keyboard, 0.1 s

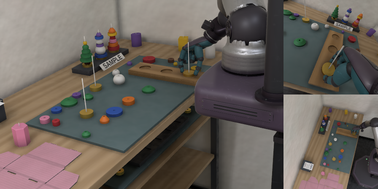R 133 618 1549, -21 94 -27, -79 0 62, 27, tips 15 17 124, 15 76 125, 6 44 67, -10 41 59, -21 41 53. Base. Camera 1504, -3 41 91, 100 7 0

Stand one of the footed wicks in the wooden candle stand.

> z10 middle 0 0 3 ring 0 0 1 little 0 -1 3
